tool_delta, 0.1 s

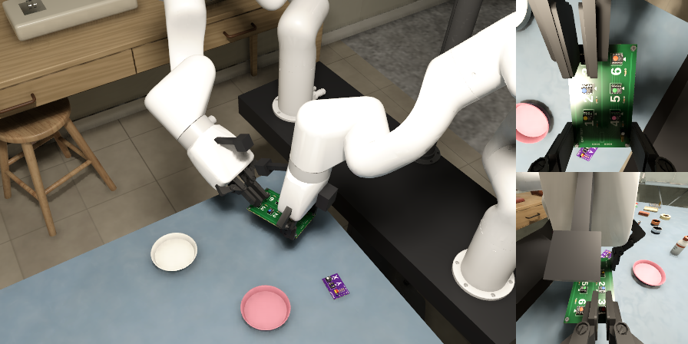R -12 824 717, 69 50 -52, -59 -3 -81, 9. L 78 842 669, -7 100 5, 59 0 80, 69. Camera 941, 0 73 68, 100 0 0

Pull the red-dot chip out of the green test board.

R501501500501501501491 L499500502500499499490
